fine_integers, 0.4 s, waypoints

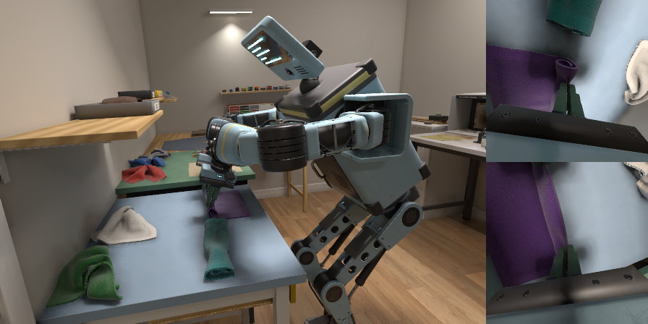R 528 -74 807, 32 21 -92, 94 0 33, 5. L 525 78 806, 32 -11 -94, 95 0 33, 4. Base. Camera 566 949 1162, -17 -95 -25, -98 19 -5
52753,-7438,80697,20833,21602,5871,482,52466,7818,80585,20164,19769,2265,385,0,0,0

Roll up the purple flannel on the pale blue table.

51199,-7409,80208,19149,20383,7764,676,50904,7779,80182,19014,18389,4278,0,-1,-4,-1
